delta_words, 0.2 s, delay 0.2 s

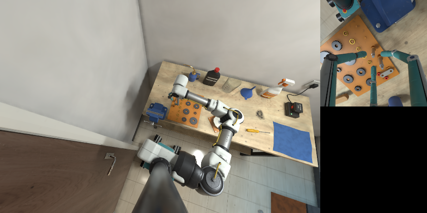R 128 961 424, 0 100 0, -12 0 99, 43, tips 0 -28 199, 24 14 199, -24 14 200. Base. Camera 1095, 0 93 36, 100 0 0

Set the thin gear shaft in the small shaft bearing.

R right 1 down 24 near 1 tipaway 0 close 8t500505500i496497500m504497500 B500500500
